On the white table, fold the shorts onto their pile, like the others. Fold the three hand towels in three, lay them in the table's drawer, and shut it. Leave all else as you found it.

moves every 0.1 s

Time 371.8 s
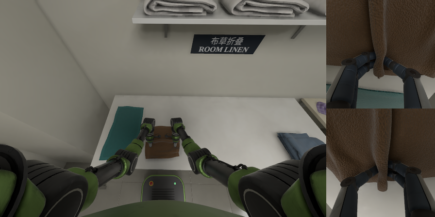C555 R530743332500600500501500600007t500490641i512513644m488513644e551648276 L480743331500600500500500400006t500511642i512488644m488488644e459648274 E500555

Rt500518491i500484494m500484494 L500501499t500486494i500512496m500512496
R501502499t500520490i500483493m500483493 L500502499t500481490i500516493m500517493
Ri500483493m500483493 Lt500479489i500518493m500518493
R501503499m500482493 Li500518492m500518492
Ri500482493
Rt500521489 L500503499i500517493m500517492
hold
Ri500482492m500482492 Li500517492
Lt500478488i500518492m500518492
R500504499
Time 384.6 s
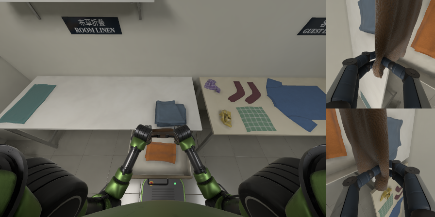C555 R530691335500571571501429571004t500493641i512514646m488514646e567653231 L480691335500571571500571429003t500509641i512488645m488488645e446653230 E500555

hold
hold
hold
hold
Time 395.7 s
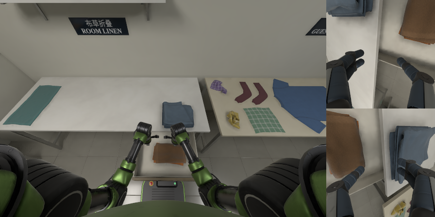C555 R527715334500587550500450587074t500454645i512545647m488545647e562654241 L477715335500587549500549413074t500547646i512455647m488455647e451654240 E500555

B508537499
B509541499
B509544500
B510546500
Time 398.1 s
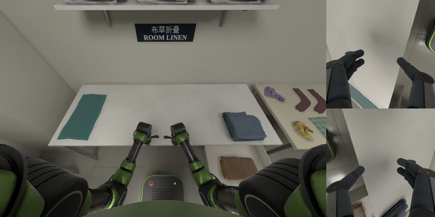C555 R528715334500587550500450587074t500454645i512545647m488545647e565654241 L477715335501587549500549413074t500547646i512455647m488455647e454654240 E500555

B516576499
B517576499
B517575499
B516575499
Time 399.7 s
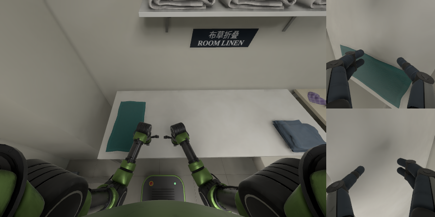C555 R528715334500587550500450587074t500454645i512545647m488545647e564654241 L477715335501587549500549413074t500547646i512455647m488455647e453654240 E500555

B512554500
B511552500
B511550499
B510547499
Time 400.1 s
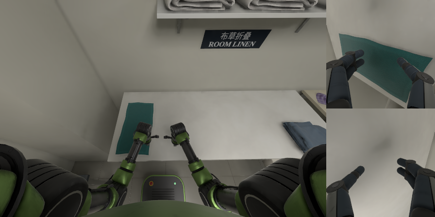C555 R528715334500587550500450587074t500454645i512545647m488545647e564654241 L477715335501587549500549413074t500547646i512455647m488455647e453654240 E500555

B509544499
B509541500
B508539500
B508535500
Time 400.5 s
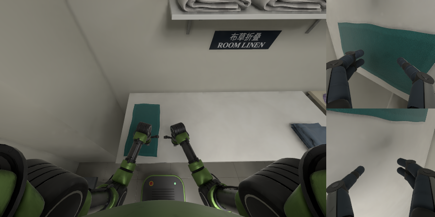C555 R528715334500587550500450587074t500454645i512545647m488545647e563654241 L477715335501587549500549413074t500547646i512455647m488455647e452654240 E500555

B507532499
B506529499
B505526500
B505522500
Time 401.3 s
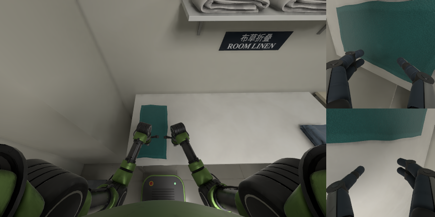C555 R528714334500587550500450587074t500454645i512545647m488545647e562654242 L477715335501587549500549413074t500547646i512455647m488455647e451654240 E500555

B501505500
hold
hold
hold
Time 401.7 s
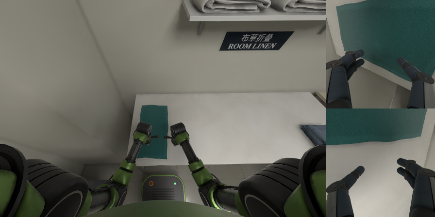C555 R528715334500587550500450587074t500454645i512545647m488545647e561654242 L477715335501587549500549413074t500547646i512455647m488455647e450654240 E500555

B502505500
B507515500
B511525500
B512527500
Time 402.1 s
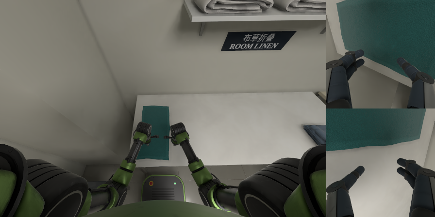C555 R526715335499587550500450587074t500454645i512545647m488545647e560654242 L476714335500587549500549413074t500547646i512455647m488455647e449654241 E500555

B508518500
hold
hold
hold
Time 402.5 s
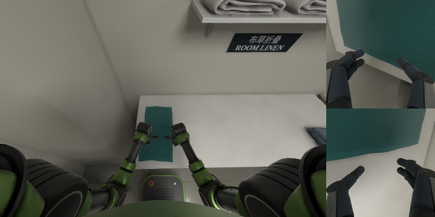C555 R529715333500587550500450587074t500454645i512545647m488545647e563654240 L479715334501587549500549413074t500547646i512455647m488455647e452654239 E500555

hold
hold
hold
hold
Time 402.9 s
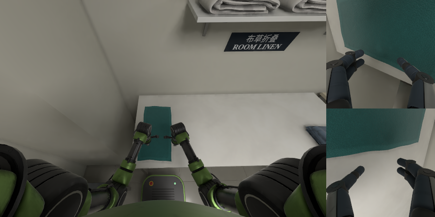C555 R527715334500587550500450587074t500454645i512545647m488545647e561654242 L477715335500587549500549413074t500547646i512455647m488455647e450654241 E500555

hold
hold
hold
hold
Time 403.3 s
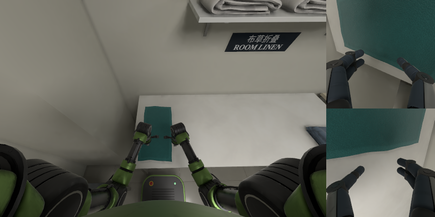C555 R528715334500587550500450587074t500454645i512545647m488545647e561654242 L477715335501587549500549413074t500547646i512455647m488455647e450654240 E500555

hold
hold
R496501502499500500500 L496502502499500500500
R493504503497500500500 L492504503497500500500
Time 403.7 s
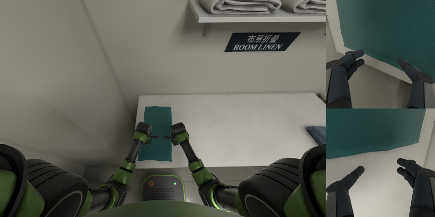C555 R527715334500587550500450587074t500454645i512545647m488545647e561654242 L477715335501587549500549413074t500547646i512455647m488455647e450654241 E500555

R488507506494500500500 L487507506494500500500
R483512509491500500500 L482511509491500500500
R479517512488501500500 L478516512489501501500
R477521514486501501500 L475521514487501501500
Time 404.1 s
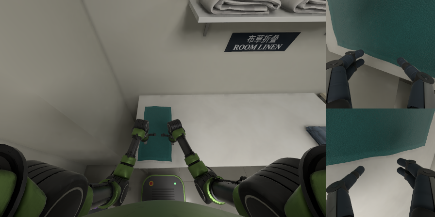C555 R522719337500591541501459591074t500454645i512545647m488545647e557654250 L471719338501591541499541409075t500547646i512455647m488455647e451654246 E500555

R478525513485501501500 L476525514485501501500
R481527512484501501500 L479527512484500501500
R486528508484500501500 L485528509484500501500
R491528505483500501500 L491528505484500501500
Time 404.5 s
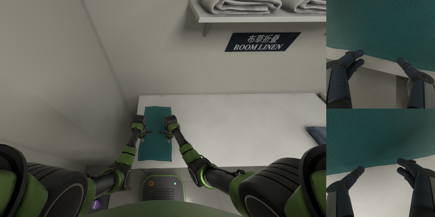C555 R517728340500597525502475597074t500454645i512545647m488545647e551651264 L465728341500597525499525403075t500547646i512455647m488455647e453653258 E500555

R496526503483500500500 L496527503484500501500
R499525502484500500500 L499525501484500500500
R500522501485500500500 L500523501485500500500
R500520500487500500500 L500520500486500500500
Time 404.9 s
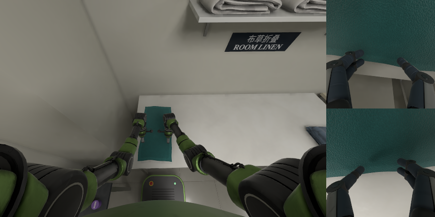C555 R516736341500600508501492600074t500454645i512545647m488545647e546646278 L464736342500600508498508400075t500547646i512455647m488455647e454649272 E500555

R500517500490501500500 L500517500490500500500
R500514499493500500500 L500514499493500500500
R501509498 L500509499
hold
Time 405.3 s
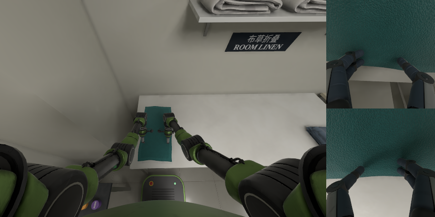C555 R516741340500600500502500600074t500454645i512545647m488545647e543640288 L464741341500600500498500400075t500547646i512455647m488455647e456645282 E500555

R501501498
hold
hold
hold
L500500499
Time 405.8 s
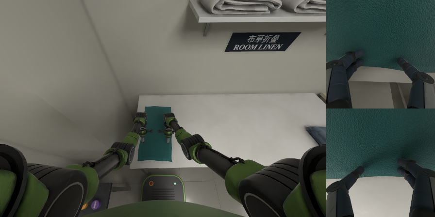C555 R516741340500600500502500600074t500454645i512545647m488545647e542639290 L464741341500600500498500400075t500547646i512455647m488455647e456644283 E500555

R500500499 L500501499
R500502499 L500502499
R500503499 L500503499
R500504499 L501503499
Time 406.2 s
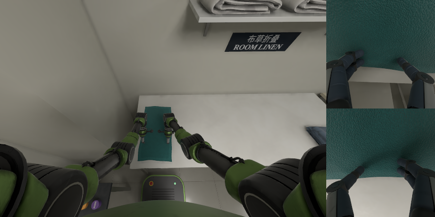C555 R516742341500600500502500600074t500454645i512545647m488545647e542638290 L464742341500600500498500400075t500547646i512455647m488455647e456644283 E500555

R501504499 L501504499
R501504498 L501504499
R501504498 L500504499
R501504498i500501500 L500504499
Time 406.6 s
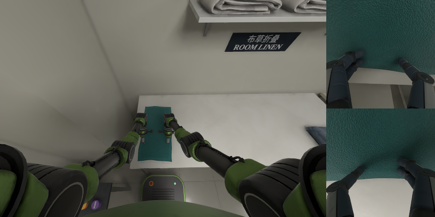C555 R516743341500600500501500600074t500454645i512545646m488545646e542637292 L464743342500600500498500400075t500547646i512455647m488455647e456644285 E500555

R501503498
R501502498t500501500i500499500m500499500 Lt500497499i500502500m500502500
Rt500507500i500495500m500495500 Lt500491499i500507500m500508500
Rt500513499i500490500m500490500 Lt500480498i500516499m500516499
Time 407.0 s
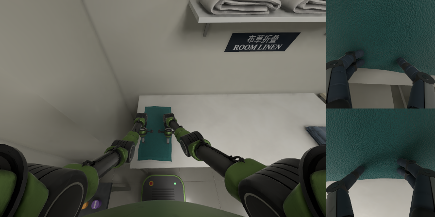C555 R515743342500600501501499600073t500455645i512544646m488545646e541637293 L464743343500600501498501400071t500544645i512456646m488456646e456643286 E500555

Rt500517499i500487500m500487500 Lt500475496i500521498m500521498
R501501497t500515498i500486499m500486499 Lt500483497i500516498m500516498
Rt500509499 Lt500492499i500511499m500511499
Ri500493500m500493500 Li500506500
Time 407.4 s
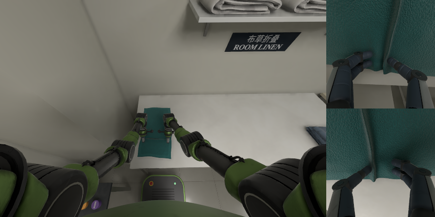C555 R515743341500600501501499600043t500472643i512531645m488532645e541637293 L464743342500600501498501400031t500523642i512474645m488474644e456643285 E500555

Rt500499501i500499501m500498501 Lt500503502i500500501m500501501
R501501497t500493502i500504501m500504501 L500501497t500510503i500492502m500492502
Rt500489502i500508501m500507501 Lt500515502i500487502m500487502
Rt500490501i500508501m500507501 Lt500514502i500486502m500486502
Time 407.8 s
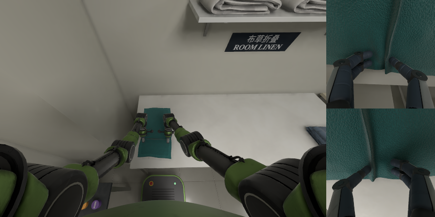C555 R515743341500600500501500600047t500468645i512531646m488532646e541637293 L464743342500600500498500400041t500530645i512472646m488472646e456643286 E500555

Rt500491501i500508501m500508501 Lt500512501i500488501m500488501
Rt500493500i500507501m500507501 Lt500509501i500490501m500490501
Ri500507501m500506501 Lt500507500i500492500m500492500
Rt500498500i500502501m500502501 Lt500502500i500497500m500497500
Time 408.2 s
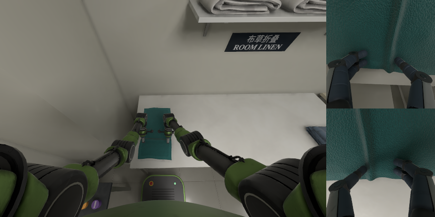C555 R515743341500600500501500600061t500459645i512537646m488537646e541637294 L464743342500600500498500400062t500541646i512461646m488461646e456643286 E500555

Rt500510499i500493500m500494500 Lt500489499i500508500m500508500
Rt500522496i500484498m500485498 Lt500476495i500519498m500518498
R501503497t500531491i500476495m500477495 L500502498t500466490i500527495m500527495
R501502497t500525492i500478495m500478495 Lt500473490i500524494m500524494
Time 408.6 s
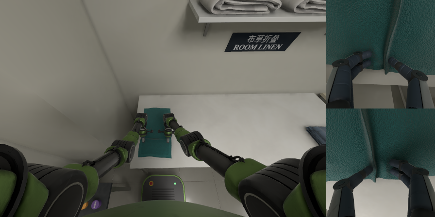C555 R515743341500600500501500600028t500479641i512524644m488525644e541637293 L464743342500600500498500400026t500520641i512477644m488476644e456643285 E500555

Rt500512498i500487498m500486498 Lt500486496i500516497m500516497
R501500497t500500503i500496501m500495501 L500501498t500499502i500506500m500506500
R501500497t500497504i500499502m500499502 Lt500504505i500500502m500501502
R501502497t500496503i500500502m500500502 L500502498t500505505i500498502m500500502
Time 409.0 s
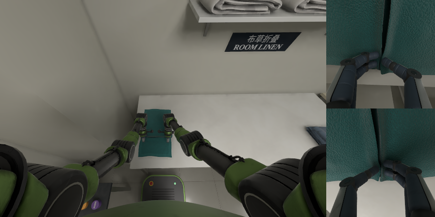C555 R515743341500600500501500600010t500488641i512514644m488515644e541636293 L464743342500600500498500400007t500511640i512487643m488486643e456643285 E500555

Rt500496503i500501502 Lt500505504i500498502m500499502
Rt500496503m500501502 Lt500505503i500498502
Rt500496502
Rt500496502i500502501m500502501 Lm500498501
Rt500493502i500505501m500505501 Lt500507503i500495502m500495502
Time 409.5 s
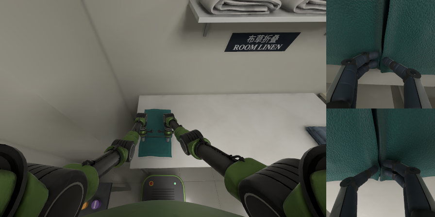C555 R515743342500600500502500600011t500486643i512514645m488514645e541636295 L464743342500600500498500400009t500513642i512487645m488486645e456643286 E500555

R501502496t500487503i500511502m500511502 Lt500513503i500489502m500489502
Rt500484503i500515502m500515502 Lt500517503i500485502m500485502
Rt500485503i500514502m500514502 L499503497t500516502i500485501m500486501
Rt500487502i500513501m500513501 L499503497t500514502i500487501m500487501
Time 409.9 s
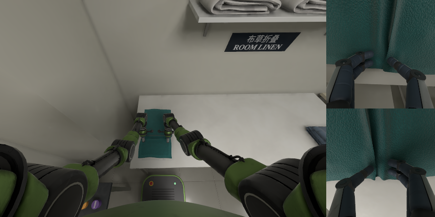C555 R515743342500600500501500600034t500475645i512526646m488525646e541636294 L464743342500600500498500400033t500525644i512474646m488475646e456643286 E500555

Rt500488501i500510501m500510501 Lt500512502i500490501m500490501
Ri500508501m500508501 L500503498t500511502i500492501m500492501
R501503497t500497501i500500501m500501501 L500502498t500504502i500498501m500499501
R501502498t500509498i500494499m500494499 Lt500493499i500505500m500505500
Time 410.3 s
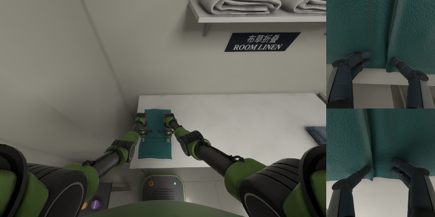C555 R515743342500600500501500600044t500469645i512530646m488530646e541636294 L464743342500600500498500400042t500530645i512471646m488470646e456643286 E500555

Rt500522494i500484497m500485497 Lt500481494i500514497m500513497
Rt500531488i500477493m500477493 Lt500471489i500522494m500521494
R501502497t500526489i500478493m500478493 Li500519494m500519494
Rt500513496i500487497m500486497 L500501498t500488497i500511498m500512498
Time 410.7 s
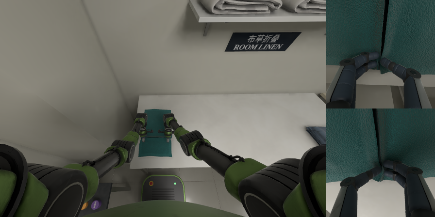C555 R515744341500600500501500600004t500493638i512514642m488512642e541636293 L464743341500600500498500400004t500508638i512488642m488485642e456643285 E500555

R501501497t500504501i500493500m500493500 L500501498t500498502i500504501m500505501
Rt500500503i500497501m500498501 Lt500501503i500500501m500502501
Rt500498503i500498501m500499501 L500503498t500503503i500500501m500502501
R502503498t500496503i500499501m500500501 Lt500504503i500499501m500501501
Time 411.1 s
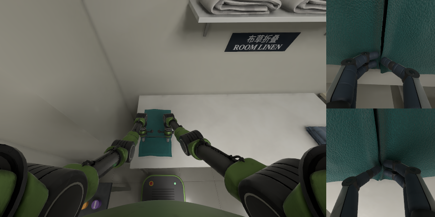C555 R515743341500600500501500600005t500492641i512514645m488513644e541636294 L464743342500600500498500400006t500509641i512487644m488485645e456643286 E500555

Rt500496503i500500501m500501501 L500503499t500504503i500499501m500500501
Rt500494503i500502501m500503501 Lt500506503i500497501m500498501
Rt500490504i500505502m500506502 L500503498t500510503i500494501m500495501
R501503497t500487504i500507502m500508502 Lt500512503i500492502m500493502
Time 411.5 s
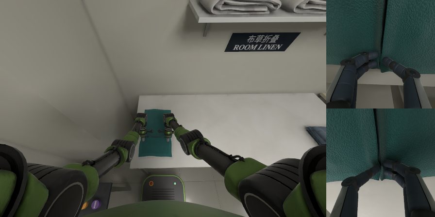C555 R515743342500600500501500600009t500489642i512515645m488514645e541636295 L464743342500600500498500400012t500514643i512485645m488484645e456643286 E500555

R501502497t500487504i500508502m500508502 Lt500511503i500492502m500493502
Rt500487504i500508502m500509502 L500502498t500510503i500493502m500493502
Rt500488504i500508502m500508502 Lt500510503i500494502m500493502
Rt500488503m500507502 Lt500509503i500494502
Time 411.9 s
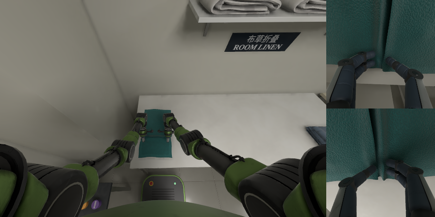C555 R515743342500600500501500600023t500481645i512521646m488521646e541636295 L464743342500600500498500400024t500520645i512479646m488480646e456643286 E500555

R502503496t500494502i500503501m500503501 Lt500505502i500497501m500497501
R502503496t500504499i500495499m500495499 Lt500494499i500505499m500505499
Rt500514496i500488497m500489497 Lt500485494i500513496m500512496
Rt500521491i500482494m500483494 L500503498t500478491i500518494m500518494
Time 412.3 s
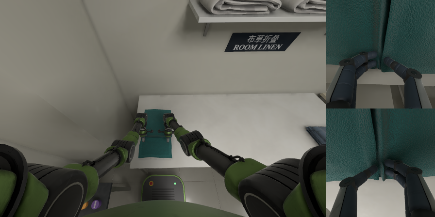C555 R516743341500600500501500600010t500488642i512515645m488515645e541636294 L464743342500600500498500400009t500512642i512486644m488486644e456643286 E500555

R501502498t500522490i500482493m500482493 L500501499t500480491i500517494m500517494
Ri500486495 L500500499t500484493i500513495m500514495
R501501498t500511496i500489497m500490497 L500501499t500488495i500510497m500512496
Rt500508497i500491497m500492498 L500502498t500490496i500508497m500510497
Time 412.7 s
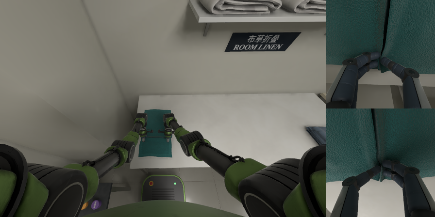C555 R515743341500600500502500600002t500492641i512512644m488511644e541636293 L464743342500600500498500400002t500509641i512490644m488488644e456643285 E500555

R501502498t500506498i500493498m500494498 Lt500493498i500505499m500508498
Rt500504500i500495499m500496499 Lt500496499i500503499m500505499
Rt500501501i500498500m500499500 Lt500499501i500501501m500503500
Rt500499502i500499501m500500501 Lt500501501i500500501m500502500
Rt500500501i500498500m500498500 L500503499t500500501i500501500m500503500
Rt500505498i500493498m500494498 Lt500494498i500506498m500508498
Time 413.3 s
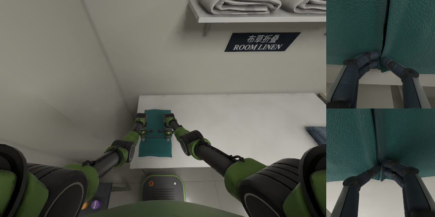C555 R515743341500600500501500600004t500492642i512512645m488512645e541636294 L464743342500600500498500400003t500509642i512489645m488488645e456643286 E500555

Rt500511495i500489496m500489496 L499503499t500489495i500510496m500512496
Rt500519490i500482492m500482492 Lt500480489i500517492m500519492
Rt500522487i500480490m500480490 L499502498t500478487i500518491m500520490
Ri500479490m500481491 Lt500478487
R501502498
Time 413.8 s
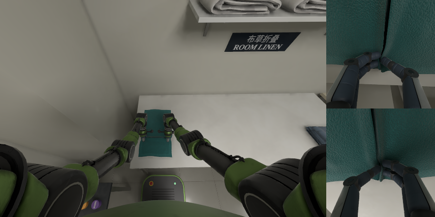C555 R515743341500600500501500600001t500493642i512511645m488510645e541636294 L464743342500600500498500400001t500509642i512492644m488489645e456643286 E500555

hold
hold
L500503499
hold
hold
L500502498
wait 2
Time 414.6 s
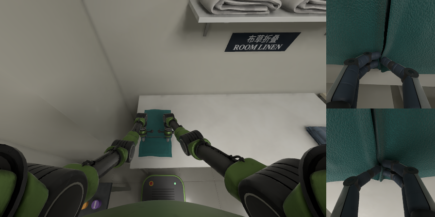C555 R515743341500600500501500600001t500493642i512511645m488510645e541636294 L464743342500600500498500400001t500509642i512492644m488489645e456643286 E500555

hold
R502499498502500500500 L500498499502500500500
R502494498505500500500 L500494499504500500500
R502487498508501500500 L500487499508500500500
R503479498511501500500 L500479500511501500500
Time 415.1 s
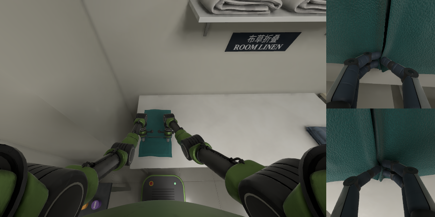C555 R516742341500600503502497600000t500493642i512510645m488510645e543640287 L465742342500600503498503400000t500508642i512492644m488489645e456645281 E500555

R503471500515500500500m500481491 L500471501514501500500m500520491
R503466501517500500500 L500465503516500501500t500479488
R502462506518500500500 L500462507518500501500
R502462512518500500500 L500462512518500501500t500479488i500517491
